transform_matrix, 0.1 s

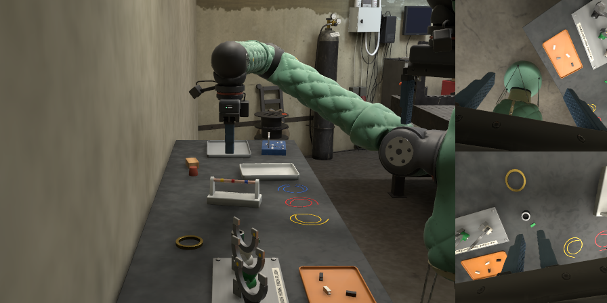R 509 -501 243, 0 0 -100, -74 -68 0, 20. L 543 10 382, 0 0 -100, 0 -100 0, 110. Camera 1366 325 543, -69 -67 -25, -70 72 0
right matrix: 0.675 -0.738 -0.002 0.509 -0.738 -0.675 -0.004 -0.501 0.002 0.004 -1.000 0.243; gripper: 0.020
left matrix: 1.000 0.001 -0.002 0.543 0.001 -1.000 0.002 0.010 -0.002 -0.002 -1.000 0.382; gripper: 0.110

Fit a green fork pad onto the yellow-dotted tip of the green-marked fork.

right matrix: 0.551 -0.834 0.005 0.504 -0.834 -0.552 -0.002 -0.495 0.005 -0.003 -1.000 0.218
left matrix: 1.000 0.001 -0.001 0.543 0.001 -1.000 0.001 0.009 -0.001 -0.001 -1.000 0.382
